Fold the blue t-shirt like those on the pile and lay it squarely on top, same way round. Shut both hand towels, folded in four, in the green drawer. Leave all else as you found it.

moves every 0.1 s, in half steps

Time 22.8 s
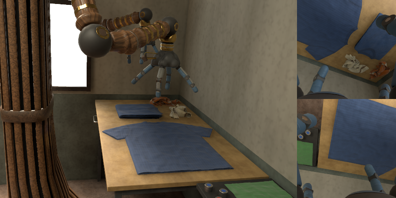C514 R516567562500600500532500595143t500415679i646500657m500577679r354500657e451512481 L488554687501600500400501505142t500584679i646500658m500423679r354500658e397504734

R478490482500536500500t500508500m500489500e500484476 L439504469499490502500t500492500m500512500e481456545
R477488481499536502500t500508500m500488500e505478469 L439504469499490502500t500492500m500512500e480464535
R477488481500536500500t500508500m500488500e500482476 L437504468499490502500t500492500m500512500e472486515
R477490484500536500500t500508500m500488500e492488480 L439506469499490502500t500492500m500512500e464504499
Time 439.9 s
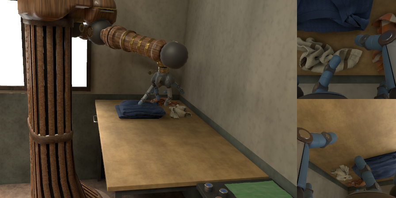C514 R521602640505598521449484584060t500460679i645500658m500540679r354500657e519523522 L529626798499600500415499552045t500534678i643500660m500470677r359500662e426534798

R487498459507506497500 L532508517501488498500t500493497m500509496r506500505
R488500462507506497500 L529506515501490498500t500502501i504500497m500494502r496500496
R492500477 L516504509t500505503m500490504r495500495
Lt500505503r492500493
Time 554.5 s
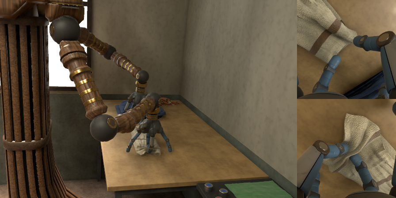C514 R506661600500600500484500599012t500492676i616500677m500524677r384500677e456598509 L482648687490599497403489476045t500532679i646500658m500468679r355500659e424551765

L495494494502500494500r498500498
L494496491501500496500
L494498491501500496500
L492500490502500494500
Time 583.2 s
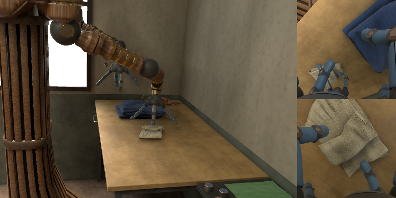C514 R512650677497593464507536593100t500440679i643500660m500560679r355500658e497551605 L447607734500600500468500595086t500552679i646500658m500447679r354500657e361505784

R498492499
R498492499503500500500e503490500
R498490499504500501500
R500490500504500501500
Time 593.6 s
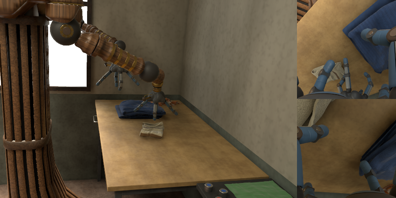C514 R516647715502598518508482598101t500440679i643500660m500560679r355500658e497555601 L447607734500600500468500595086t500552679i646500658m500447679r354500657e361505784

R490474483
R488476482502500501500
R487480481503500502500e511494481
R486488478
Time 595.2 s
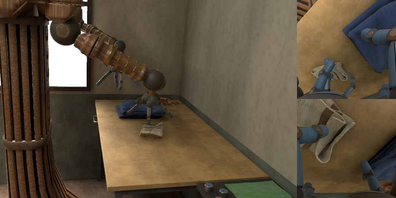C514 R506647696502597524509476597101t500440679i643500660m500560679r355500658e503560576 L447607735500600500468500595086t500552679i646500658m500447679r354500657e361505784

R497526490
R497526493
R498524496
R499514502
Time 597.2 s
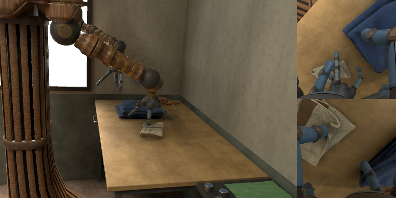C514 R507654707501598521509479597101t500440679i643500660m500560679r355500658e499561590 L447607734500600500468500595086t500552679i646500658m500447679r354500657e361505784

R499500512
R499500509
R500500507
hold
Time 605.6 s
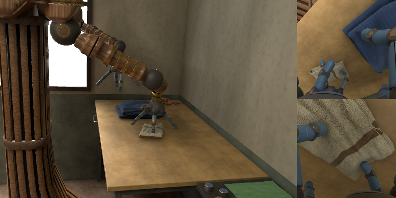C514 R514659679500600499509501600100t500438678i640500662m500558677r360500662e502560579 L447607734500600500468500595086t500552679i646500658m500447679r354500657e361505784

R497502493t500510499i492500506r508500506
R499502492t500506500i492500505m500496501r508500505
R499500492502500501500i492500505r508500505
R499500492t500502501i492500505m500501502r508500505
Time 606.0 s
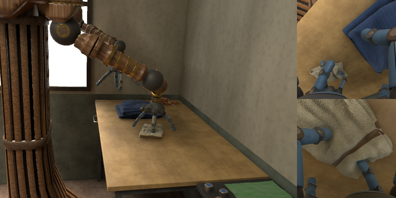C514 R514659678500600500509500600083t500447677i631500669m500549677r370500669e502561578 L447607734500600500468500595086t500552679i646500658m500447679r354500657e361505784

hold
R498500496i500500501r500500501
R498500496i505500497r495500497
Ri508500495r492500495
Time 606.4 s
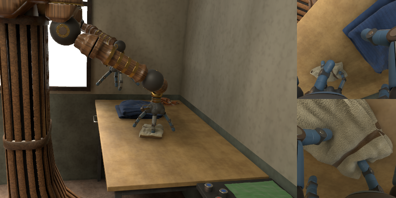C514 R514659677499600500509500600082t500449678i629500670m500551678r371500671e502561577 L447607734500600500468500595086t500552679i646500658m500447679r354500657e361505784

Rt500499501i508500495m500500501r492500494
Ri507500495r493500495
Ri505500496r494500496
Rt500500501i504500497r495500497
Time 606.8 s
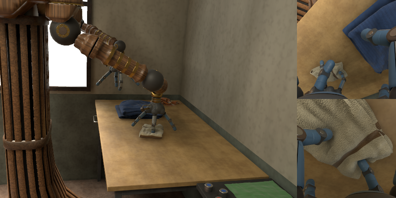C514 R514659677499600500509500600082t500449678i637500665m500551679r362500664e502561577 L447607734500600500468500595086t500552679i646500658m500447679r354500657e361505784

Ri504500497r496500497 L497498500
Ri503500498 L494498505500496500500
R497498498501500498500i502500498m500499500r497500498 L494498508500492500500
L493498510500492500500
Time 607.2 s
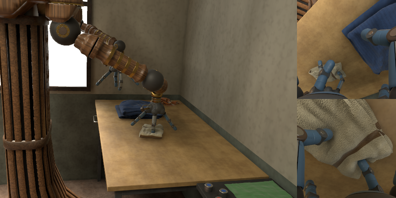C514 R514659677500600500509500600082t500450679i642500661m500551679r361500663e503561576 L447607736500600500465500594086t500552679i646500658m500447679r354500657e360505783

R495498497i502500498 L492498511500492500500
R489498495500506500500r499500499 L492498511500492500500
R482500495500510500500 L490498510500490500500
R479500495500510500500 L490498510501490498500
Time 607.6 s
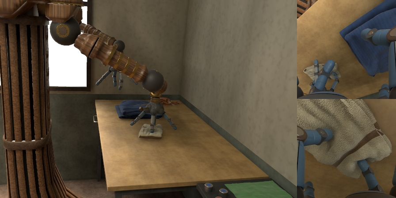C514 R512659677500600500512500599082t500450679i640500663m500551679r357500660e502561576 L446607739500600500460500592086t500552679i646500658m500447679r354500657e356505783

R482498495500508500500m500499500 L491496513501490498500
R482500495501510498500 L491496513500490500500
R480500493501512498500 L491498513502490501500
R479500495502510501500 L490500515502488501500
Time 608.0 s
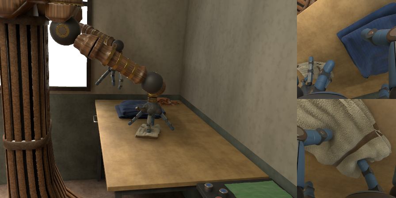C514 R508659676501600500519500598081t500450679i641500662m500550679r357500660e502563574 L444607742500600500453500588086t500552679i646500658m500447679r354500657e353505782

R479500495502510501500t500501500m500499500 L491498516500488500500
R477498494500512500500 L491498516500490500500
R477498494500512500500 L490498515500490500500e490496498
R476500496500512500500m500499500 L490498515500488500500e490494498
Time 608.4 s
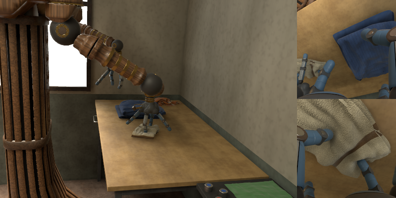C514 R504659675501600500527500596080t500451679i641500662m500550679r357500660e501565573 L442607746500600500445500584086t500552679i646500658m500447679r354500657e349505781

R476500496500512500500e498504503 L490498515500488500500
R477500494500512500500 L490498515500490500500
R477498494500514500500 L490496515501490498500
R476500496502514501500m500499500 L491498513501488498500
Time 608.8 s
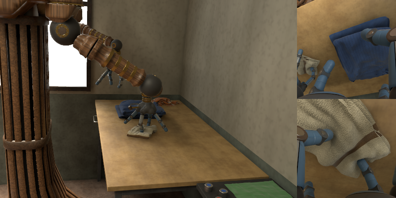C514 R499659674501600500538500593079t500451679i641500662m500550679r357500660e500566572 L440607750500600500437500578086t500552679i646500658m500447679r354500657e345504780

R476500496502514501500 L491498513502488501500
R475500494500512500500 L492498514502490501500
R476500496500512500500 L494498513500490500500
R476500496500514500500 L492498511500490500500
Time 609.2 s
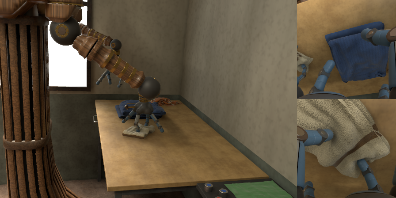C514 R494659674501600500547500588079t500451679i641500662m500549679r357500660e499569571 L439607753500600500431500572086t500552679i646500658m500447679r354500657e343504779

R473500496500514500500 L490498510500492500500
R473500496500514500500e495506504 L490496510500492500500
R475500494500514500500 L493496510500492500500
R475498497500514500500 L493498510501492498500
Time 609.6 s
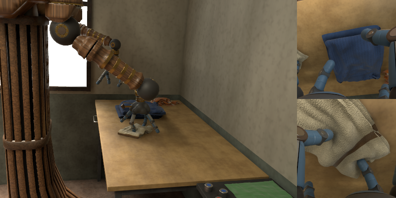C514 R489659673501600500556500583079t500451679i641500662m500549679r357500660e497571571 L437607756500600500426500568086t500552679i646500658m500447679r354500657e340504779

R475500497500514500500 L495500507
R475500497500514500500 L496498502500498500500
R473500496502516501500
R473500496502516501500
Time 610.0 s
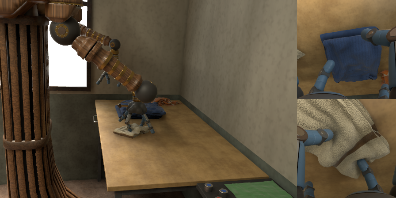C514 R483659673500600500565500576079t500451679i641500662m500549679r357500660e495574570 L436607758500600500425500566086t500552679i646500658m500447679r354500657e339504778

R475500497500514500500
R475498497500514500500
R475498497500514500500
R477500498500514500500e494506505
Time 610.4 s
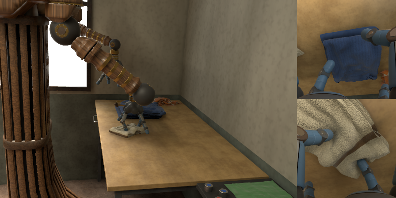C514 R478659673500600500573500568079t500451679i641500662m500549679r357500660e493577570 L436607758500600500425500566086t500552679i646500658m500447679r354500657e339504778

R477500498500514500500
R477500498501514498500
R474500499501514498500
R474500499500514500500
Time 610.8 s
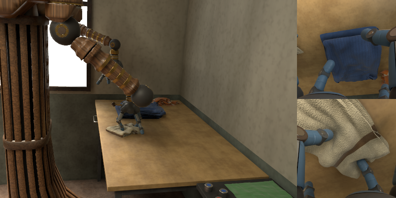C514 R473659673501600500580499560079t500451679i641500662m500549679r357500660e491579570 L436607758500600500425500566086t500552679i646500658m500447679r354500657e339504778

R477500498500512500500
R478500500500512500500
R478500500500514500500
R478500500500514500500
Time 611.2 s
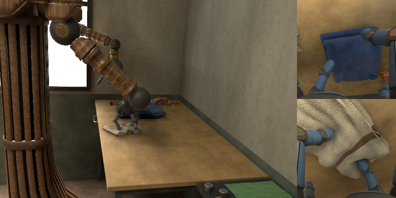C514 R469659673500600500586500551079t500451679i641500662m500549679r357500660e489582571 L436607758500600500425500566086t500552679i646500658m500447679r354500657e339504778

R478498500500512500500
R480500498500512500500
R480500498500512500500e494506505
R480500501501512498500
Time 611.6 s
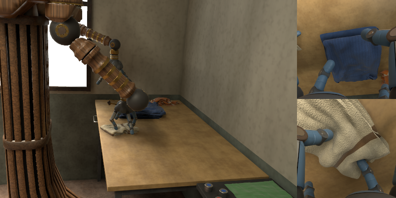C514 R465659673500600499590500544079t500451679i641500662m500549679r357500660e486584572 L436607758500600500425500566086t500552679i646500658m500447679r354500657e339504778

R480500501501512498500
R480500501500510500500
R481498499500510500500
R481500499500510500500
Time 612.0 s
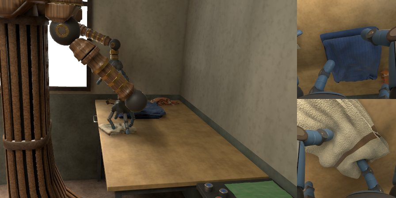C514 R461659674500600499594500535079t500451679i641500662m500549679r357500660e484587573 L436607758500600500425500566086t500552679i646500658m500447679r354500657e339504778

R483500500502510501500
R484500501500510500500
R484500501500510500500
R483500500501510498500
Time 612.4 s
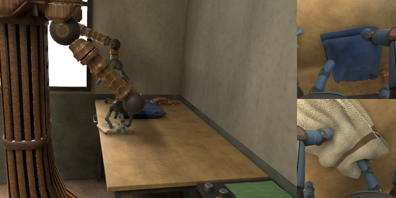C514 R458659674500600499596500529079t500451679i641500662m500549679r357500660e482589573 L436607758500600500425500566086t500552679i646500658m500447679r354500657e339504778

R487500498501508498500
hold
hold
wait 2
R495498497
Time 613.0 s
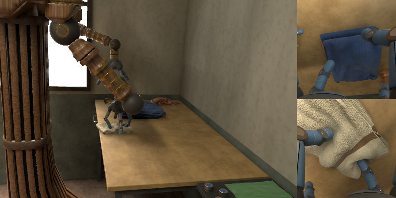C514 R456659675500600500597500524079t500451679i641500662m500549679r357500660e481590573 L436607758500600500425500566086t500552679i646500658m500447679r354500657e339504778

R489498495500502500500
R486500492
R485500494500504500500e499500502
R485500494m500499500
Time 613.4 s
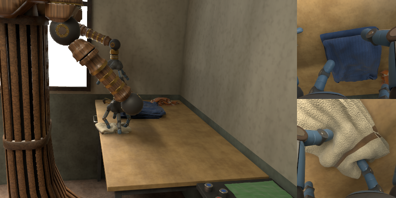C514 R453659674500600500597500523079t500451678i641500662m500549679r357500660e480590573 L436607758500600500425500566086t500552679i646500658m500447679r354500657e339504778

R483500493500502500500
R484500491500504500500
R483500493
R481500492500504500500
